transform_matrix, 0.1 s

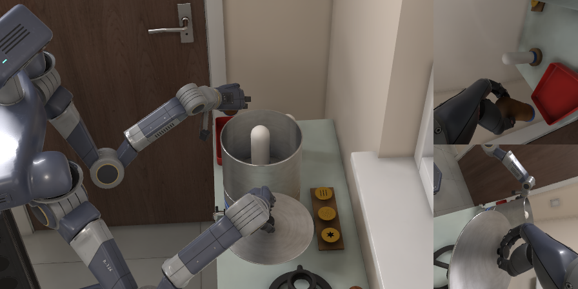R 527 -304 302, 50 2 -87, -4 100 0, 23, tips 15 27 124, 24 65 125, 6 66 125, -10 43 56, -22 41 51. L 618 253 189, 18 72 -67, -97 24 1, 39, tips 15 -20 124, 23 -73 125, 6 -74 125, -11 -43 56, -22 -41 51. Base. Camera 161 -1295 1569, 18 70 -69, 95 -30 -5
right matrix: -0.865 -0.040 0.501 0.527 -0.035 0.999 0.019 -0.304 -0.501 -0.001 -0.865 0.302; gripper: 0.023; thumb: 0.015 0.027 0.124; index: 0.024 0.065 0.125; middle: 0.006 0.066 0.125; ring: -0.010 0.043 0.056; little: -0.022 0.041 0.051
left matrix: -0.166 -0.970 0.176 0.618 -0.645 0.242 0.725 0.253 -0.746 0.007 -0.666 0.189; gripper: 0.039; thumb: 0.015 -0.020 0.124; index: 0.023 -0.073 0.125; middle: 0.006 -0.074 0.125; ring: -0.011 -0.043 0.056; little: -0.022 -0.041 0.051
base: 0.000 0.000 0.000

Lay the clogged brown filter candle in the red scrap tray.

right matrix: -0.864 -0.040 0.501 0.527 -0.035 0.999 0.018 -0.304 -0.502 -0.002 -0.865 0.303; gripper: 0.009; thumb: 0.015 0.043 0.120; index: 0.023 0.062 0.124; middle: 0.006 0.056 0.121; ring: -0.010 0.042 0.056; little: -0.021 0.041 0.051
left matrix: -0.182 -0.964 0.195 0.617 -0.640 0.267 0.721 0.257 -0.747 0.007 -0.665 0.166; gripper: 0.024; thumb: 0.017 -0.049 0.116; index: 0.022 -0.059 0.122; middle: 0.005 -0.059 0.120; ring: -0.010 -0.043 0.056; little: -0.021 -0.041 0.052
